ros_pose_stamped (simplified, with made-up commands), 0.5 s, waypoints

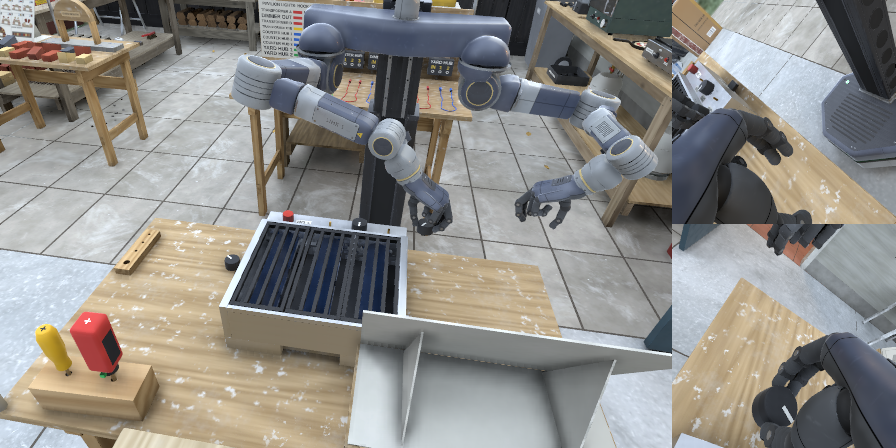R 399 108 167, 0 0 -100, 11 99 0, 31, tips 16 23 124, 23 70 125, 6 69 125, -10 43 56, -22 41 51. L 335 377 172, 0 0 -100, 34 94 0, 52, tips 15 -13 124, 24 -81 125, 6 -80 125, -10 -40 66, -21 -39 60. Base. Camera 1216 -5 761, -79 -10 -61, -15 99 4
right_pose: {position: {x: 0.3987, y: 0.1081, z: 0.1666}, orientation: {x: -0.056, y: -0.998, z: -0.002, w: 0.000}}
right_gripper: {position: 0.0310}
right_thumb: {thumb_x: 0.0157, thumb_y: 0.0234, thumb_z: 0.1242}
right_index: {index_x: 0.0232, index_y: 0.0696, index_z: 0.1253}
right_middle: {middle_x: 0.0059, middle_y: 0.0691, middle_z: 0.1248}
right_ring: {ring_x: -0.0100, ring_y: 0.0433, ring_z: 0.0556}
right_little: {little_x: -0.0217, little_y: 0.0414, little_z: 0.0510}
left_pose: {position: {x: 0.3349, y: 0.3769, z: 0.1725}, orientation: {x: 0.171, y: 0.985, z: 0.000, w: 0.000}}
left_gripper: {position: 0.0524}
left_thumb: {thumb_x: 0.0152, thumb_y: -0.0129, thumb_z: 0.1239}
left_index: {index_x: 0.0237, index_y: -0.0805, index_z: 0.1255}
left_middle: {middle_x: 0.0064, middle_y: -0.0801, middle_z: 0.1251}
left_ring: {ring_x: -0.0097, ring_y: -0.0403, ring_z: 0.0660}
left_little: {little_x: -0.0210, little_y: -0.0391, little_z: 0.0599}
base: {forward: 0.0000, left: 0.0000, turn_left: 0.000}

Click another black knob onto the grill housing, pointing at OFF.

right_pose: {position: {x: 0.3808, y: 0.0615, z: 0.1787}, orientation: {x: 0.132, y: -0.991, z: 0.001, w: -0.001}}
right_gripper: {position: 0.0162}
right_thumb: {thumb_x: 0.0177, thumb_y: 0.0604, thumb_z: 0.1102}
right_index: {index_x: 0.0210, index_y: 0.0505, index_z: 0.1194}
right_middle: {middle_x: 0.0057, middle_y: 0.0525, middle_z: 0.1177}
right_ring: {ring_x: -0.0102, ring_y: 0.0436, ring_z: 0.0553}
right_little: {little_x: -0.0212, little_y: 0.0413, little_z: 0.0515}
left_pose: {position: {x: 0.3347, y: 0.3772, z: 0.1724}, orientation: {x: 0.171, y: 0.985, z: 0.000, w: 0.000}}
left_thumb: {thumb_x: 0.0153, thumb_y: -0.0130, thumb_z: 0.1239}
left_index: {index_x: 0.0234, index_y: -0.0808, index_z: 0.1255}
left_middle: {middle_x: 0.0063, middle_y: -0.0799, middle_z: 0.1253}
left_ring: {ring_x: -0.0098, ring_y: -0.0402, ring_z: 0.0659}
left_little: {little_x: -0.0207, little_y: -0.0392, little_z: 0.0600}
base: {forward: -0.0002, left: -0.0002, turn_left: 0.000}
